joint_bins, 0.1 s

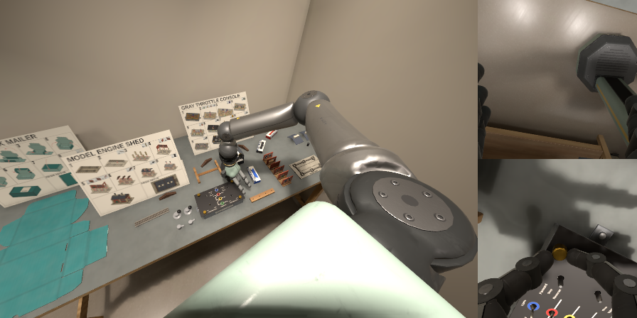R joints 83 44 -110 94 -66 -8 -63, 512 -267 58, 0 -1 -100, -92 -38 0, 11, tips 0 -13 144, 23 95 136, 0 16 146, -23 90 139. L joints 12 146 -26 128 -48 37 -146, 318 484 384, 0 0 -100, 0 -100 0, 126, tips 0 76 145, 23 -74 147, 0 -74 147, -23 -74 147. Torso joints 868. Base. Head -34 49. Camera 119 -43 742, 54 -37 -75, -57 -82 0

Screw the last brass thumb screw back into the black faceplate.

133 127 120 129 133 132 84 28 128 128 128 128 128 128 128 129 128 128 128 128 128 128 128 128 128 128 128 255 128 128 128 128 128 128 128 128 128 128 128 128 128 128 128 128 128 128
